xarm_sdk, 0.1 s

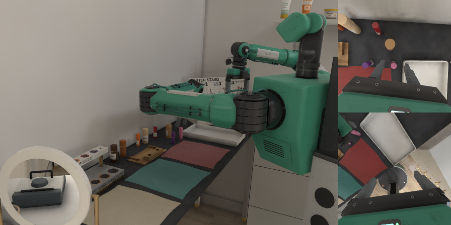R 486 -124 266, 0 0 -100, 0 -100 0, 110. L 680 61 87, 32 10 -94, 34 -94 1, 56. Base. Camera -581 1009 567, 79 -55 -26, -56 -83 3
right.set_servo_cartesian([485.7, -123.6, 265.9, -180.0, 0.1, 0.0])
right.set_gripper_position(850)
left.set_servo_cartesian([680.3, 61.4, 86.8, 179.2, -19.6, 20.1])
left.set_gripper_position(430)
base.move(0.0, 0.0, 0.0)

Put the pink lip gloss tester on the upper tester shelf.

right.set_servo_cartesian([485.7, -123.8, 265.8, -180.0, 0.1, 0.0])
left.set_servo_cartesian([679.5, 61.9, 81.8, 179.3, -19.6, 19.6])
left.set_gripper_position(291)
